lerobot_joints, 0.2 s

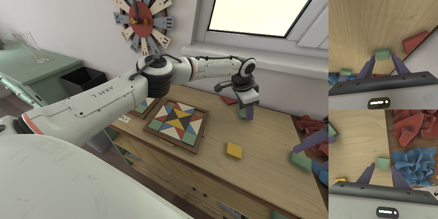R joints 91 58 -83 95 -89 98 54, 479 -331 65, -1 0 -100, -29 -96 0, 63. L joints 91 -10 -100 37 110 -56 -23, 632 -151 39, 22 -47 -86, 91 42 0, 63. Torso joints 295. Base. Head 27 46. Camera 142 36 425, 62 31 -72, 45 -89 0
{"right_j1.pos": 90.9, "right_j2.pos": 58.0, "right_j3.pos": -83.3, "right_j4.pos": 94.9, "right_j5.pos": -88.6, "right_j6.pos": 97.8, "right_j7.pos": 53.8, "right_grip.pos": 49, "left_j1.pos": 91.3, "left_j2.pos": -9.6, "left_j3.pos": -99.7, "left_j4.pos": 36.7, "left_j5.pos": 110.4, "left_j6.pos": -56.1, "left_j7.pos": -23.3, "left_grip.pos": 49, "t1.pos": 295.2, "forward.pos": 0.0, "left.pos": 0.0, "turn_left.pos": 0.0, "pan.pos": 26.9, "tilt.pos": 46.3}

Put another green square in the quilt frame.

{"right_j1.pos": 90.9, "right_j2.pos": 58.0, "right_j3.pos": -83.3, "right_j4.pos": 94.9, "right_j5.pos": -88.6, "right_j6.pos": 97.8, "right_j7.pos": 53.8, "right_grip.pos": 49, "left_j1.pos": 91.3, "left_j2.pos": -9.6, "left_j3.pos": -99.7, "left_j4.pos": 36.7, "left_j5.pos": 110.4, "left_j6.pos": -56.1, "left_j7.pos": -23.3, "left_grip.pos": 34, "t1.pos": 295.2, "forward.pos": 0.0, "left.pos": 0.0, "turn_left.pos": 0.0, "pan.pos": 27.0, "tilt.pos": 46.2}
